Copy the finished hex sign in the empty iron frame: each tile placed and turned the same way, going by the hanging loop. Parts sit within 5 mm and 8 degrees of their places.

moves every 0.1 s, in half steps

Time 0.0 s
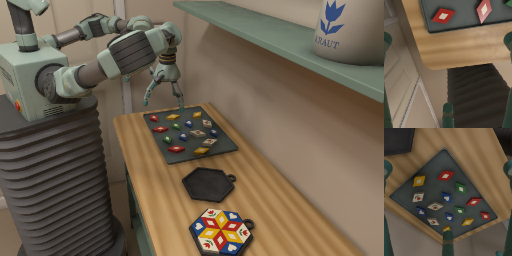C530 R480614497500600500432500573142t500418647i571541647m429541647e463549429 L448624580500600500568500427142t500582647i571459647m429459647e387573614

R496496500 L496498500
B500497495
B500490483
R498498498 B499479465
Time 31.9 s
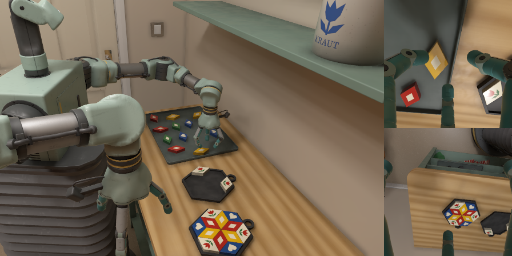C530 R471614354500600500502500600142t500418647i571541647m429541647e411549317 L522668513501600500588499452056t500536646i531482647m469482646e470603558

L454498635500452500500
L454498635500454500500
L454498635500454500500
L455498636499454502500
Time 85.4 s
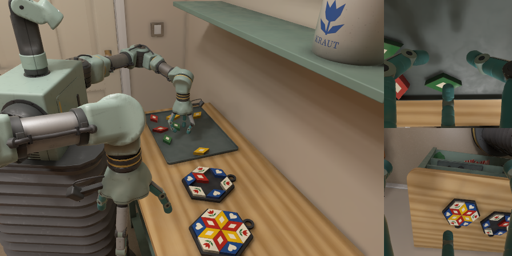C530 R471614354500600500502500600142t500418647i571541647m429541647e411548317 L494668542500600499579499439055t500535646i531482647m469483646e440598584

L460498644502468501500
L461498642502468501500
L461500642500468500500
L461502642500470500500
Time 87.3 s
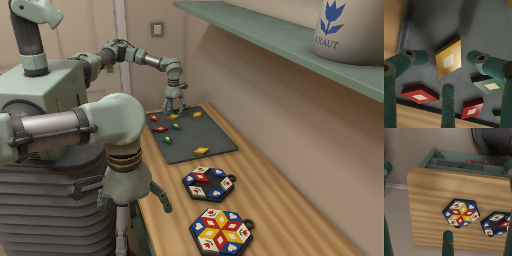C530 R471614355500600500502500600142t500418647i571541647m429541647e411548317 L482672590500600500597500474055t500535646i531482647m469483646e413596594

hold
hold
L497510498
L497522498
L497532498
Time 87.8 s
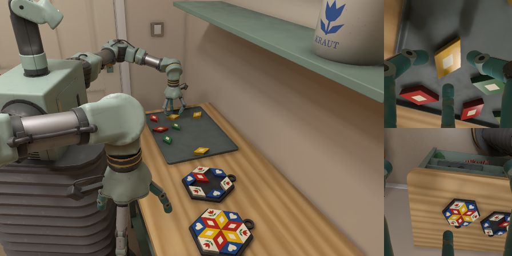C530 R471614355500600500502500600142t500418647i571541647m429541647e411548317 L481674590500600500597500474055t500535646i531482647m469483646e413596593

L498534499
L498524499
hold
hold
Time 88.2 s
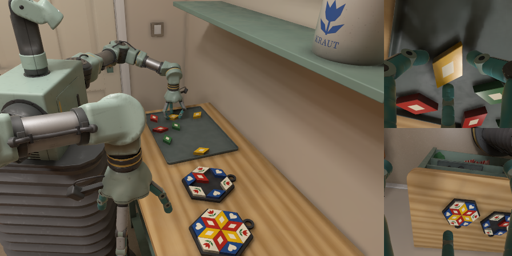C530 R471614355500600500502500600142t500418647i571541647m429541647e411548317 L482678590500600500597500474055t500535646i531482647m469483646e414597593

Lt500496500i496502500m503502500
Lt500489500i489506500m510505500
Lt500489500m510505500
Lt500499500i497502499m503501500
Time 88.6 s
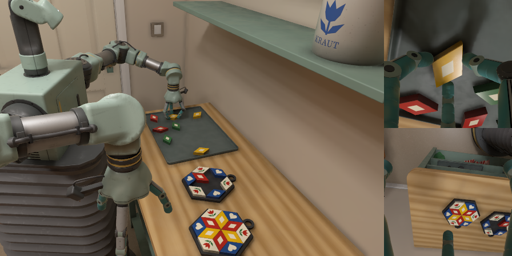C530 R471614355500600500502500600142t500418647i571541647m429541647e411548317 L481679590500600500597500474042t500528647i526485647m474485647e414597593

Lt500497498i494504497m505503498
Li493504496m506503497
Lt500493498i491504497m508504497
hold
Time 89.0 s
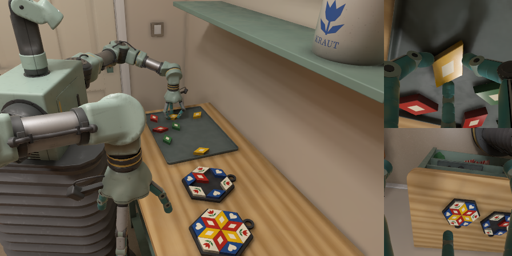C530 R471614355500600500502500600142t500418647i571541647m429541647e411548317 L481679590500600500597500474042t500529646i526486646m475486646e414597593

Lm507503498
Lt500495499i492505498
hold
hold
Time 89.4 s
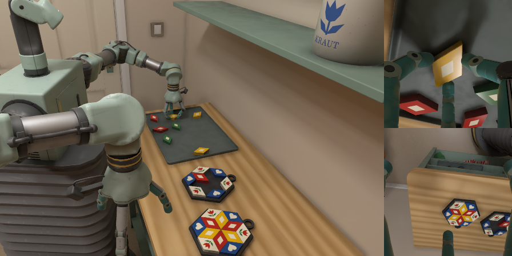C530 R471614355500600500502500600142t500418647i571541647m429541647e411548317 L481679590500600500597500474041t500528646i526485647m475486646e414597593

L498478499
L498462496
L500452488
L503456474
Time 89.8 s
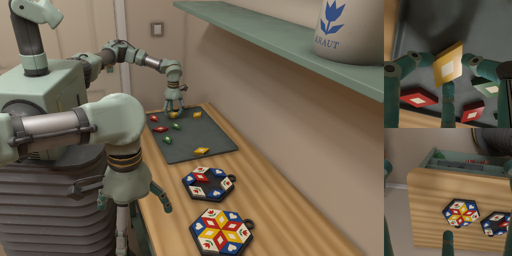C530 R471614355500600500502500600142t500418647i571541647m429541647e411548317 L482674589500600500597500474041t500528647i526485647m475486646e413596593

L509462452
L515470427
L522476399i492505497m508502498
L528480377e555502488
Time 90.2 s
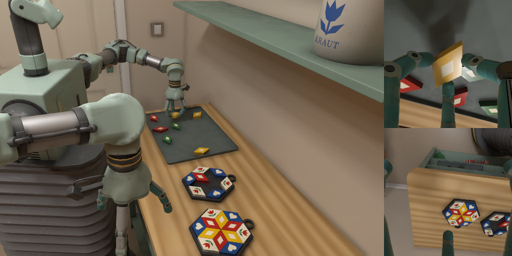C530 R471614355500600500502500600142t500418647i571541647m429541647e411548317 L484670578500600500597500474041t500528647i526485647m475486646e416596593

L530484365500498500500e566504483
L531488360e575504479
L529492359
L530494358
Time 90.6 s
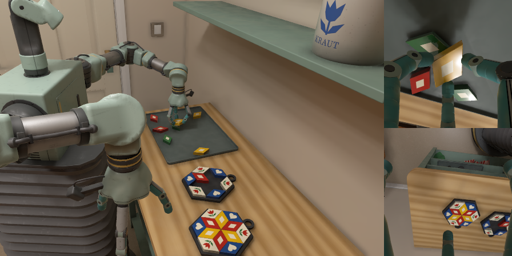C530 R471614354500600500502500600142t500418647i571541647m429541647e411548317 L489668556500600501597500475041t500528647i526486647m476486646e427597590

L530496358
L530496358498498499500
L529496359
L529496359
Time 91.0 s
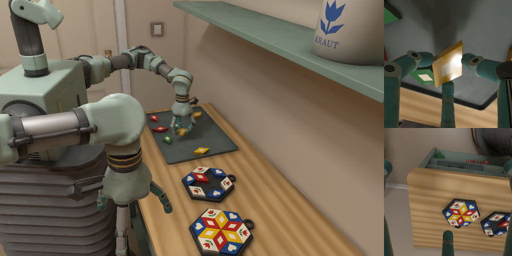C530 R471614354500600500502500600142t500418647i571541647m429541647e411549317 L494668533500600500597500476041t500528647i526486647m476486646e442599583

L531496360
L532498359
L532498359500498500500
L530498358
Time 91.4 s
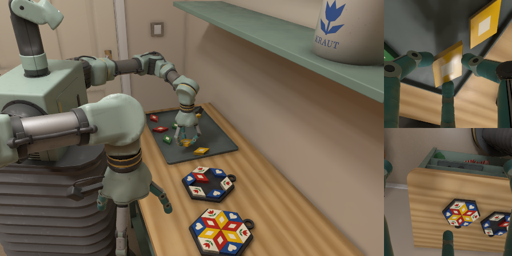C530 R471614354500600500502500600142t500418647i571541647m429541647e411549317 L500668511500600500597500476041t500528647i526486647m476486646e458602571

L531496360
L529496359498498499500
L531496360
L531500360
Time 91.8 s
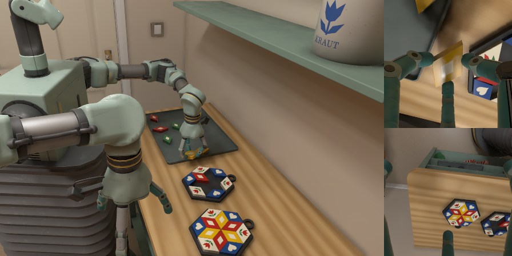C530 R471614354500600500502500600142t500418647i571541647m429541647e411549317 L505668488500600500597500477041t500528647i526486647m476486646e472604554

L531502360
L529504364
L526506376
L522510395498498499500
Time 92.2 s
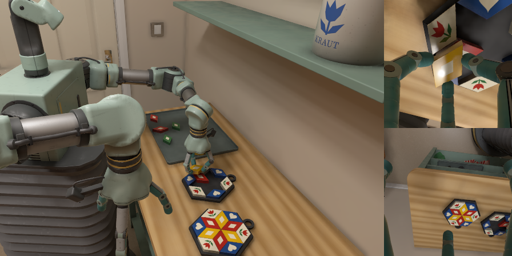C530 R471614354500600500502500600142t500418647i571541647m429541647e411549317 L510669467500600500597500478041t500528647i526486647m476486646e482606534

L516514421
L511516446
L504510470
L501504487
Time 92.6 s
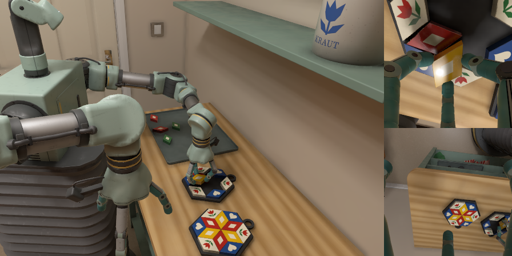C530 R471614354500600500502500600142t500418647i571541647m429541647e411549317 L512672458500600500598500478041t500528647i526486647m476486646e484608523

hold
hold
hold
Li491504497m506503498
hold
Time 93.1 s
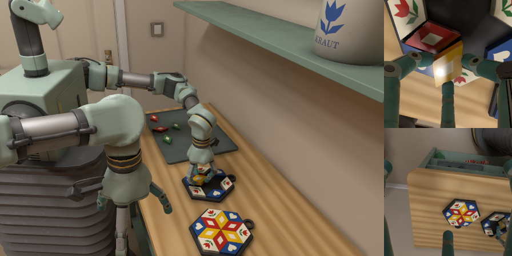C530 R471614354500600500502500600142t500418647i571541647m429541647e411549317 L512672457501600499598499478041t500528647i526485647m475486646e485608523

L497498505
hold
hold
hold
hold
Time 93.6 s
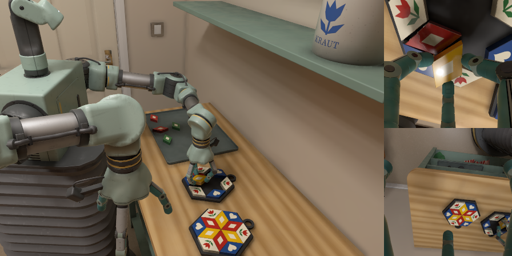C530 R471614354500600500502500600142t500418647i571541647m429541647e411549317 L512672458501600499598499478041t500528647i526485647m475486646e484608523

L497502501502498501500
L497506501
L496512500
L497514501500498500500
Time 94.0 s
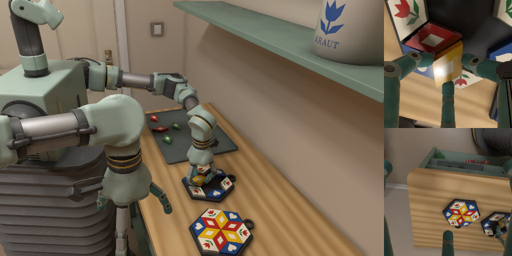C530 R471614354500600500502500600142t500418647i571541647m429541647e411549317 L511673457500600500598500479041t500528647i526485647m475486646e485609523

L496512502
L498508503
hold
L500500504m507501498
hold
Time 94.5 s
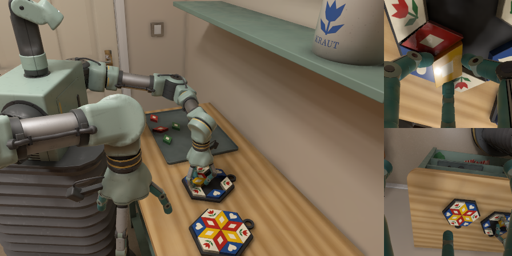C530 R471614354500600500502500600142t500418647i571541647m429541647e411549317 L511675458500600500598500480041t500528646i525485647m475486646e484610523

hold
Lt500498499i496503499m504501499
Lt500501500i500501500m500501500
Lt500502500i502499500m499500500
Lt500503500i503499500m498498500
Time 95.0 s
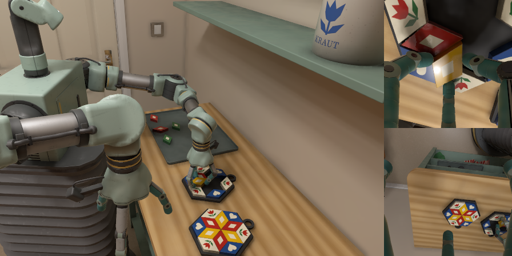C530 R471614354500600500502500600142t500418647i571541647m429541647e411549317 L512675458500600500598500480044t500530647i526485647m473486647e484610523

Lt500504500i504498500m497497500
Lt500506500i506497500m495496500
Li506497500m494496500
Li505497500m495496500
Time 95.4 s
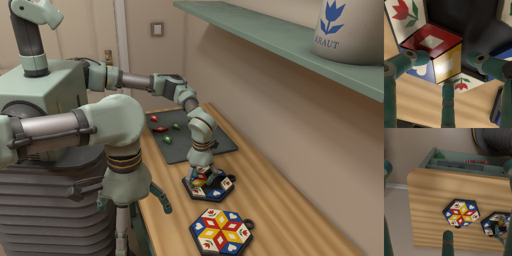C530 R471614354500600500502500600142t500418647i571541647m429541647e411549317 L512675458500600500598500480056t500536647i531482646m469482646e484610523

Li504498500m496497500
hold
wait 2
L499490502i500500501
L498482503m500500501
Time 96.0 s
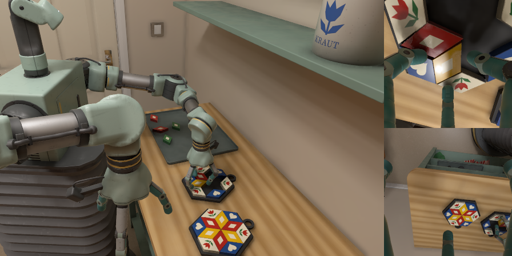C530 R471614354500600500502500600142t500418647i571541647m429541647e411549317 L512675458500600500598500480060t500536647i534481647m466480646e484610523

L493474512501504498500i498501500m502501500
L488470525501510498500m503502500
L477472547500520500500
L468474571500528500500i499501500
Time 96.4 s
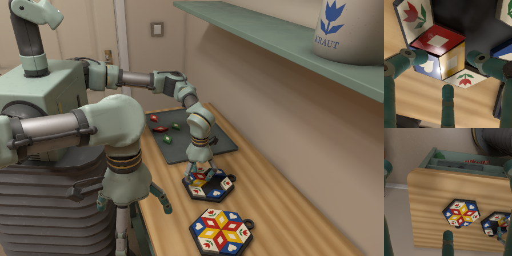C530 R471614354500600500502500600142t500418647i571541647m429541647e411549317 L510671461501600501597499475057t500536647i532481647m468482647e484607526

L457478598500534500500
L448484618500538500500
L442488631500540500500
L439492636499542502500
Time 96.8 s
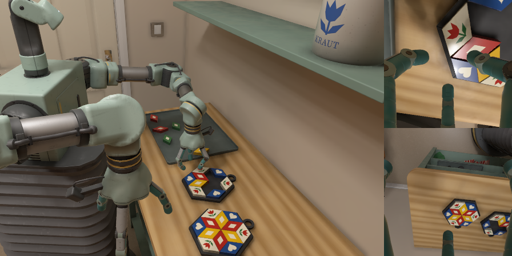C530 R471614354500600500502500600142t500418647i571541647m429541647e411549317 L503669477501600500590499457056t500536647i532482647m469482647e478603543

L436494637499542502500
L436496637499542502500
L437496635502540501500
L439498636502540501500
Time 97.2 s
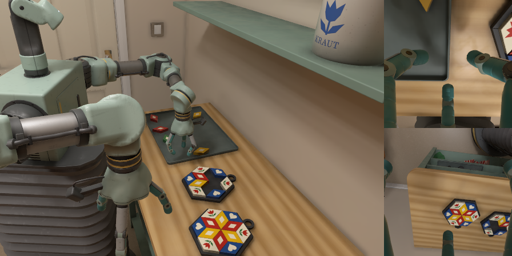C530 R471614354500600500502500600142t500418647i571541647m429541647e411549317 L494668499501600500578499437056t500536647i532482647m469482647e465600563

L439498636502540501500
L438498638500540500500
L436498637500540500500
L437498635500542500500
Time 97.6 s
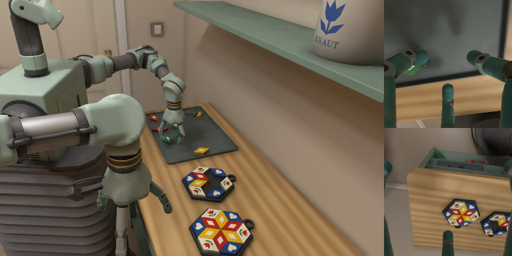C530 R471614354500600500502500600142t500418647i571541647m429541647e411549317 L485668521501600500562499422056t500536647i532482647m469482647e447597580

L437498635502542501500
L439498636502542501500
L439498636502542501500
L437498635500540500500
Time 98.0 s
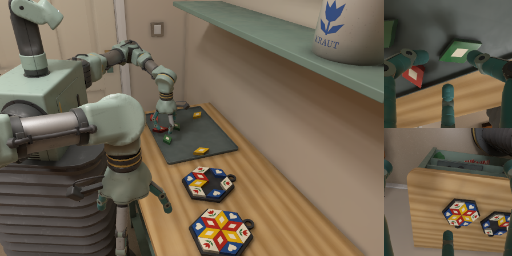C530 R471614354500600500502500600142t500418647i571541647m429541647e411549317 L475668543501600500543500410056t500536647i532482647m469482647e425595590

L438500633500540500500
L438500633500540500500
L438504633502542501500
L438506633502542501500
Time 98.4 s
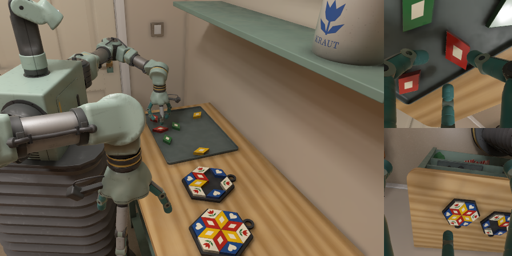C530 R471614354500600500502500600142t500418647i571541647m429541647e411549317 L466668564501600499522499402056t500536647i532482647m469482647e404594595

L445508621502542501500
L453510604501538498500
L465514577500532500500
L473516554501522498500
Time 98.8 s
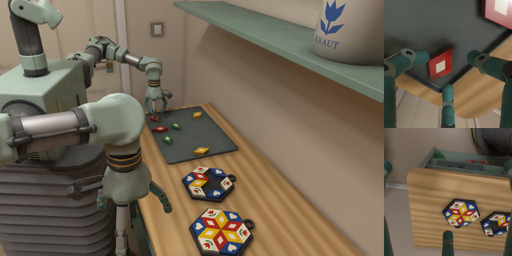C530 R471614355500600500502500600142t500418647i571541647m429541647e411549317 L458670582501600500501500400056t500536647i532482647m469482647e391593595

Re503500499 L485512530502514501500e488506500
hold
hold
L498498499
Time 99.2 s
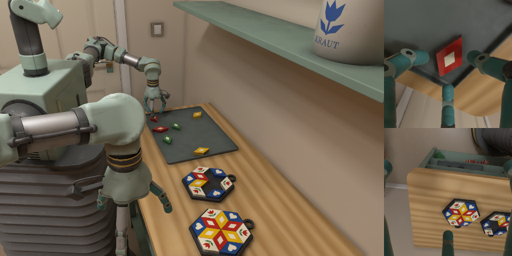C530 R471614355500600500502500600142t500418647i571541647m429541647e412549317 L457672586500600500494500400056t500536647i532482647m469482647e389594595

hold
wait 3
L499498497
L499498495
hold
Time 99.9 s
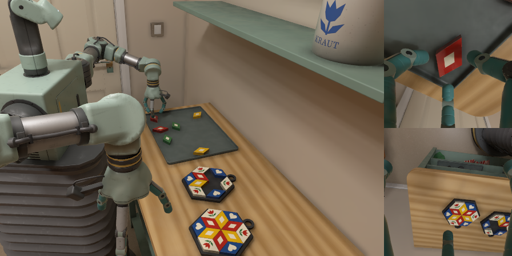C530 R471614355500600500502500600142t500418647i571541647m429541647e412549317 L457672586500600500494500400056t500536647i532482647m469482647e389594595

hold
hold
hold
L498510499
L498522499
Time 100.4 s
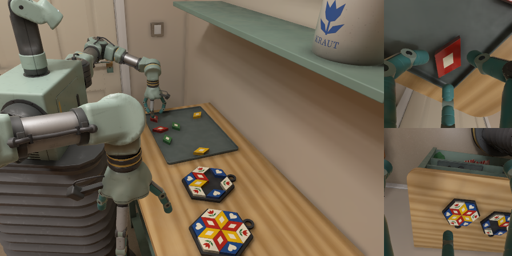C530 R471614355500600500502500600142t500418647i571541647m429541647e412549317 L457673585500600500494500400056t500536647i532482647m469482647e389594595

L498532499
L498532499
L498522499
hold
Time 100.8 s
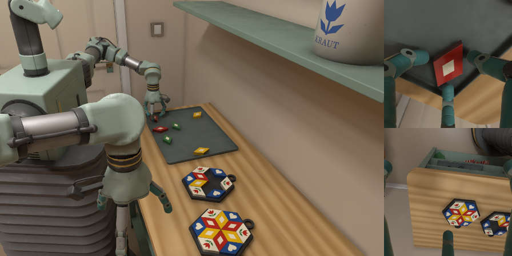C530 R471614355500600500502500600142t500418647i571541647m429541647e412549317 L457678585500600500495500400056t500536647i532482647m469482647e391594595

hold
Lt500496500i496502500m504502500
L497498498t500488500i489506500m510506500
Lt500488500i489506500m510506500
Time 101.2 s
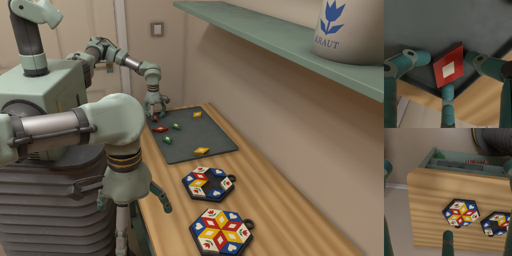C530 R471614355500600500502500600142t500418647i571541647m429541647e412549317 L457679585500600500495500400048t500531647i528484647m472484647e391594595

Lt500497499i496502499m504502499
L498498499t500496498i493504497m507503497
Li492505496
hold
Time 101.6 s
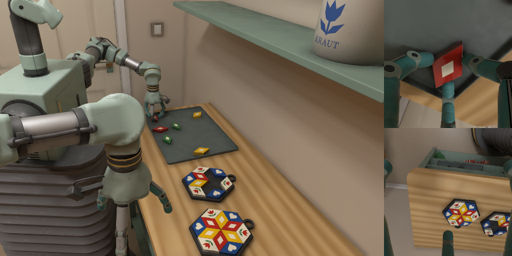C530 R471614355500600500502500600142t500418647i571541647m429541647e412549317 L457679585500600500495500400042t500528646i526486647m475486646e391594595

Li493504497
hold
hold
L498478499
